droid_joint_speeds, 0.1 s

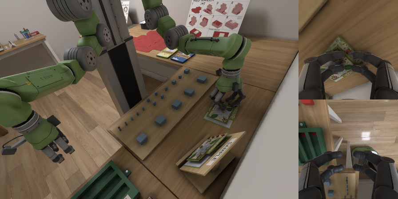R joints 56 -27 96 41 123 146 -114, 300 -515 910, 0 4 -100, -100 -1 0, 22, tips 18 -19 131, 18 19 130, -18 19 131, -18 -19 130. L joints -13 14 38 49 43 -119 -74, 593 66 810, 8 -7 -99, 61 79 0, 17, tips 19 17 131, 18 -16 131, -18 -16 130, -18 16 130. Torso joints 682. Base. Camera 731 -429 1312, -60 43 -67, 70 69 -18

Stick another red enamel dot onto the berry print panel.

[0.00, 0.01, -0.01, 0.00, 0.00, 0.00, 0.00, 0.83, 0.000, 0.000, 0.000, 0.000, 0.000, 0.000, 0.000, 0.000, 0.000, 0.000, 0.000, 0.000, 0.01, -0.03, 0.01, 0.04, -0.01, 0.02, -0.01, 0.86, 0.000, 0.000, 0.000, 0.000, 0.000, 0.000, 0.000, 0.000, 0.000, 0.000, 0.000, 0.000, 0.000, 0.000, 0.000, 0.00]
